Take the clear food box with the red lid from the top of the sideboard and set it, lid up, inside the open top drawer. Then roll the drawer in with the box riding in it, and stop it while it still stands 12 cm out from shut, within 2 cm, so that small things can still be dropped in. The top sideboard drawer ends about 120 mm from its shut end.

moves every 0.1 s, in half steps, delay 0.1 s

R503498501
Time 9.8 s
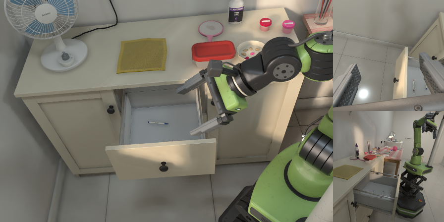C551 R498642363422563502475467591094e604611380

R509504518
R520514546496502500500
R529522572494504500500
R538528588494504500500
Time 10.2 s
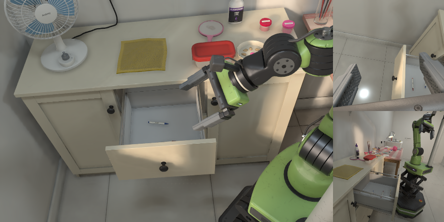C551 R501645370422563501476469592094e607612382

R540532594493504498500e544530543
R540534594493506498500e542532542
R539534592493506498500e538532537
R539534592493506498500e536532533
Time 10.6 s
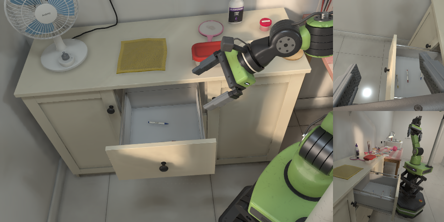C551 R509652391423563501480474594094e617619392

R539536592495506498500e533532530
R537536593495506498500
R536536591493506498500
R538538590494504500500
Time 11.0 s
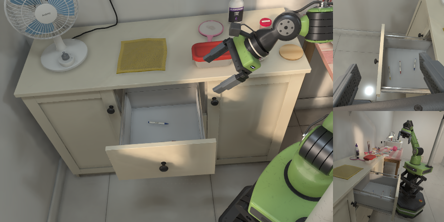C551 R517660411424564501483479596094e624626399

R538538590494504500500
R536538591495506498500
R536540589495506498500
R536542589495506498500
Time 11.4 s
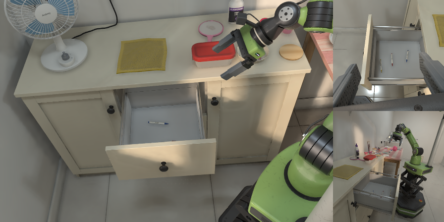C551 R525669431424565500486484598094e628633405

R538542588493506498500
R535544587494506500500
R535546587496506500500
R535544587495506498500
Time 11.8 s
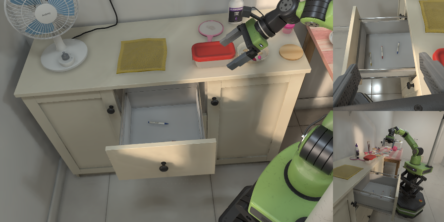C551 R533680451424565499490489599094e628640412

R535544587495506498500
R534546585495506498500
R536548585495506498500
R536548585496506500500
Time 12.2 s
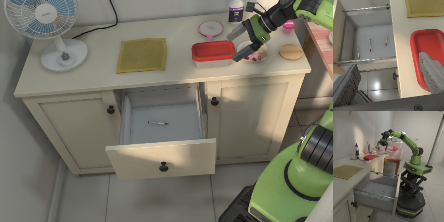C551 R541690471425566499493494600094e625646420

R534548585494506500500
R534546583493506498500
R528540573
R521532556497504499500
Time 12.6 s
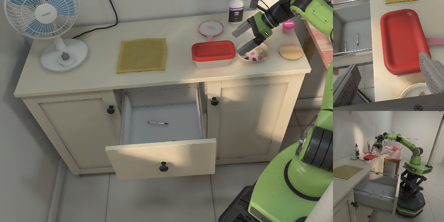C551 R549701490425567498497499600094e615655430

R513518534
R505504513
hold
hold
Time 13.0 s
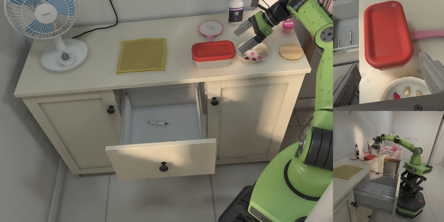C551 R551705496425567498498500600094e608660435

hold
hold
R500494496
hold
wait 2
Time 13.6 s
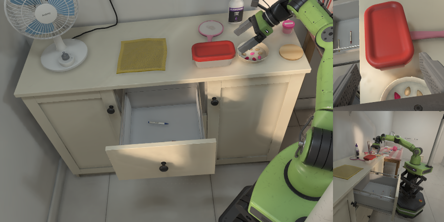C551 R551705496426567499498500600094e608660434

R497516497503502490500
R492536497506504483500
R487546499506504481500
R487546499506504481500
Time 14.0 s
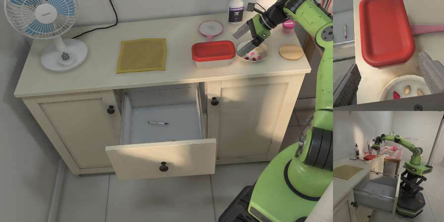C551 R550711496431573502500498600094e608659434

R482540498505502485500
R482530498503502492500
R481526501
R480522499499500498500
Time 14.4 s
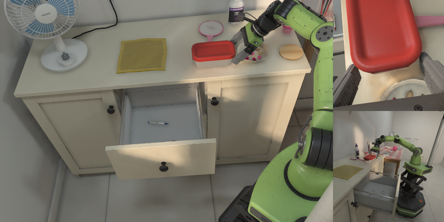C551 R546719496438578505502495600094e605659435

R480520499
R485516499
R491508499
hold
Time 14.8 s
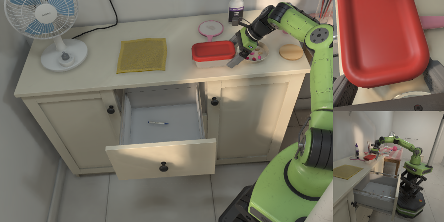C551 R542724496439579504501495600094e602662437

hold
R501498497501500502475
hold
R501496497500500500500
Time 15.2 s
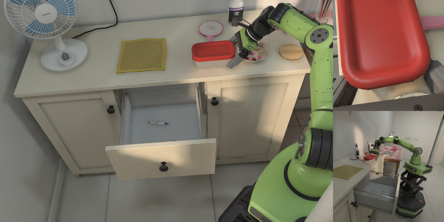C551 R542724496438578505502495600094e602662437

hold
hold
hold
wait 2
R499480496500500500490
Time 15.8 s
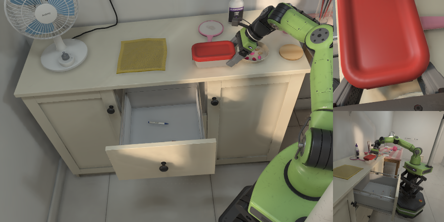C551 R542724496438579505501495600077e602662437

R497462493
R498450490
R498450490
R500468494
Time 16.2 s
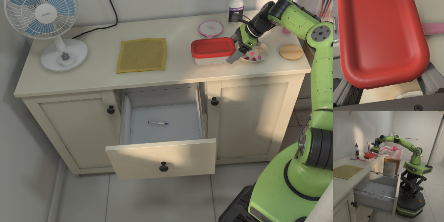C551 R541718495439579505501495600077e602659436

hold
hold
R499496498
hold
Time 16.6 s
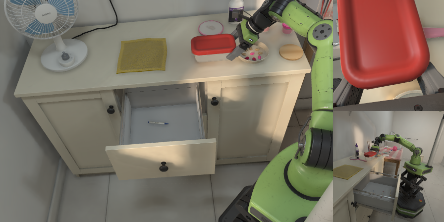C551 R541714495439579504501496600077e602657435

hold
hold
R479496484
R453496466
R433496453
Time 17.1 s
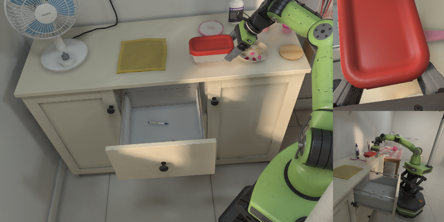C551 R538714493439579505502495600077e602656435

R421494444500498500500
R415494440
R413494441500498500500
R413496441e459486498
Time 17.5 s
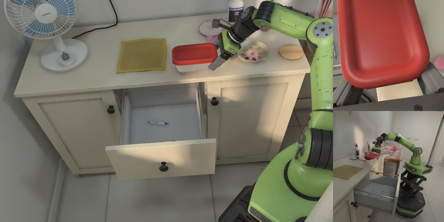C551 R520714481439579504501495600077e599654434

R413494441500500500500e452486499
R413494441500500500500
R416496442500498500500
R416496442
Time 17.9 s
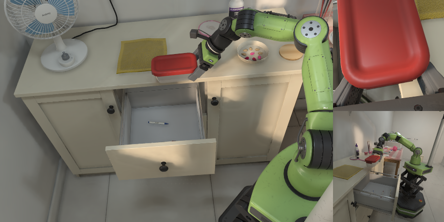C551 R501713468440580504501496600077e589652434

R413496441502498499500
R416504442
R419518445500500500500
R434546455
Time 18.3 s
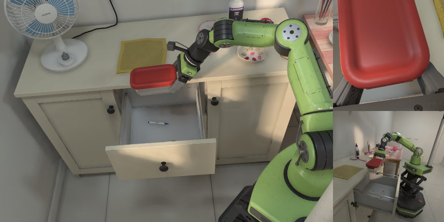C551 R482715456441580504499495600077e575652433

R451570465500500500500
R473588480
R490596491
R499600498e489560515
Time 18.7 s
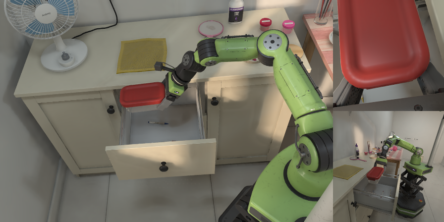C551 R472732450441581503500495600077e564661434

R502600499e488564513
R502600499e486564509
R503600501e482560504
R504598500e484560502
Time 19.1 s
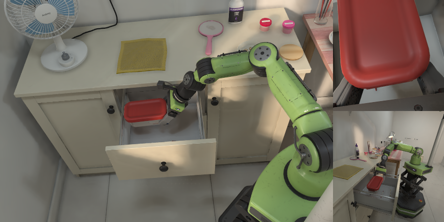C551 R472755449441581503499496600077e562675437

R504592499e477548496
R504574499e470526490
R502550499e467510487
R503534501e472504487
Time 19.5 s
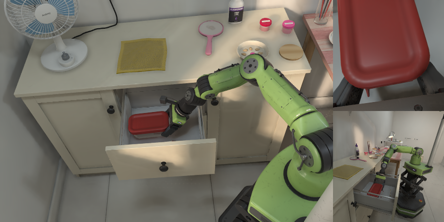C551 R472774449441581503499496600077e556685436

R502524499e477506490
R502512499
hold
hold
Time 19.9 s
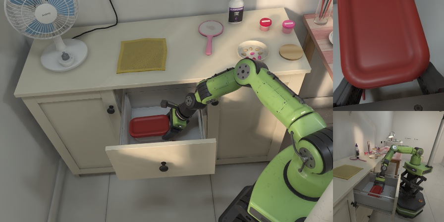C551 R472779449441581503500495600077e552686434

hold
R500496500500498500517
hold
R502498499500500500500
hold
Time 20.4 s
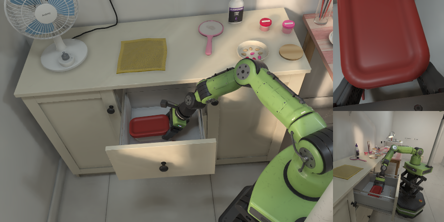C551 R472779449441581503499495600077e552686434

hold
hold
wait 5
R503498501
hold
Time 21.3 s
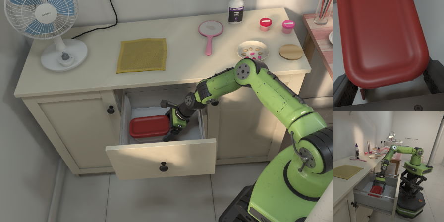C551 R472779449441581503499495600094e552686434

hold
hold
R515478499
R528458496e535468514
R534440494e552462519
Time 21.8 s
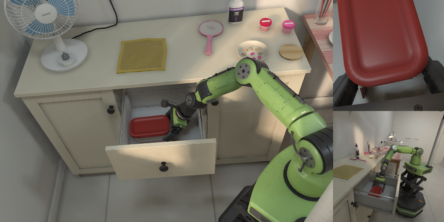C551 R473778449441581503499495600094e553684435

R527428488499500503489
R509414478498500507500
R492406467498498507480
R483400461498498507500e507430485
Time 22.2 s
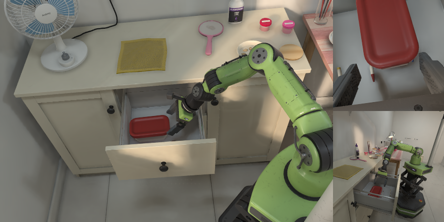C551 R478762447439579503499496600088e563674437

R481400460499500509490e506430481
R480400458497500510500e509436479
R481402456497498510492e509440478
R481412443497498510500
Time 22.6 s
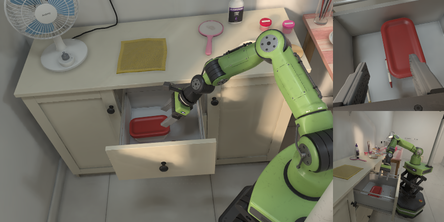C551 R474741438434575502499497600064e565658433

R477424427498498511495
R478448412497498514500
R478470403497500514495
R478492403497500514500e466496485
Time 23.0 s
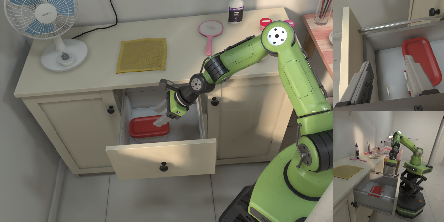C551 R469725423428569500498498600051e565649429

R480508407499498513492
R482532434499498509500
R485550465498500507495
R489552487
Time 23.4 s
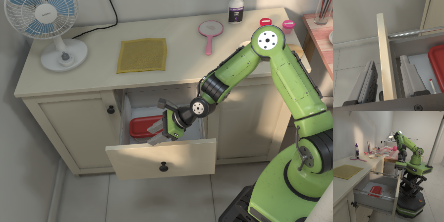C551 R464727404422563499498499600038e557651427

R495544498
R498524501
hold
hold
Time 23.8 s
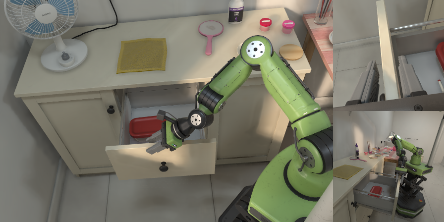C551 R462737402421561498498500600033e553661429

hold
hold
hold
R503496501
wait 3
R501496508500500500491
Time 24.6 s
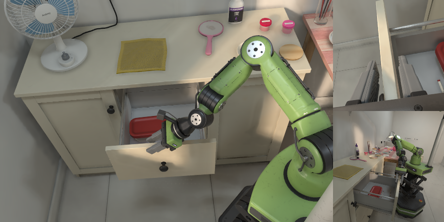C551 R462737403421561498498500600033e553661430

R501496519
R501498532
R502498544
R500498558
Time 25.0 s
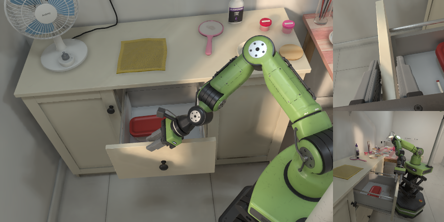C551 R462737406421562497497501600027e555662430

R500498556e518500508
R500498556
R501498553
R502498555
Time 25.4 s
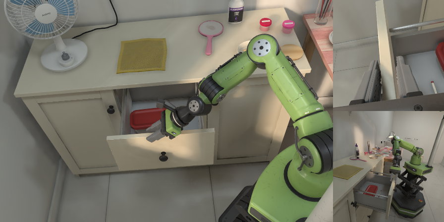C551 R462737415421562497497501600027e558662432

R500498556
R500498556
R501498553
R500498556
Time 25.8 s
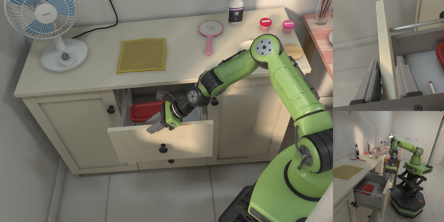C551 R462737424421562497497501600027e561664434

R500498556
R500498556
R501498553
R499498554
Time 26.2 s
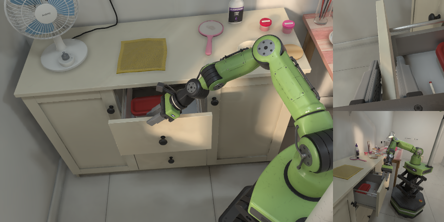C551 R462737434421562497497501600027e563666436

R499498554
R500498556
R499498554
R499498549e496506500
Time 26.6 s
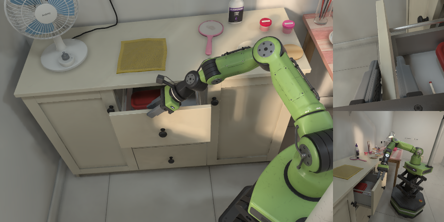C551 R461737443421562497497501600027e564669436

R500498540
R500498528
hold
hold
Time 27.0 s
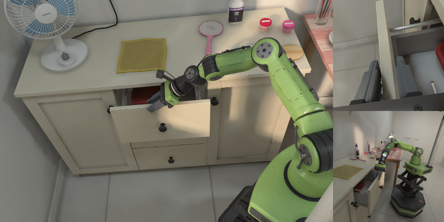C551 R461737448421562497497501600027e563670437

hold
hold
hold
hold
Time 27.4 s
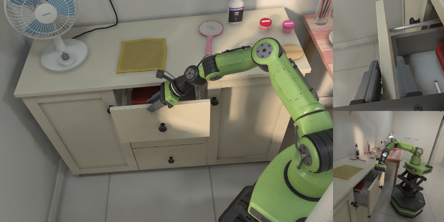C551 R461737448421562497497501600026e563670437

hold
hold
R504482505502500499520
R509462501502500499540
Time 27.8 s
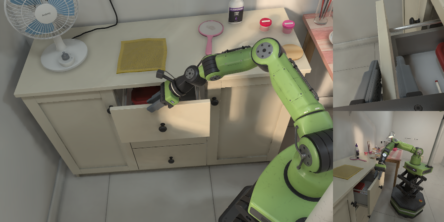C551 R461737448421562497497501600026e563670437

R519436495503502501540
R528424483501500502540
R534420477500500500540
R538422475500500500540e539432479
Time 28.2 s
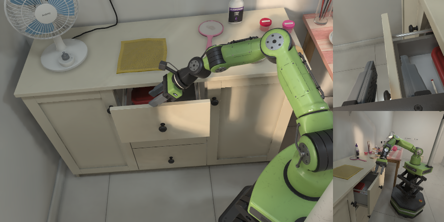C551 R466723447421561499498500600047e568661435

R541426474500498500540e540434476
R542432476
R535446478
R524460484
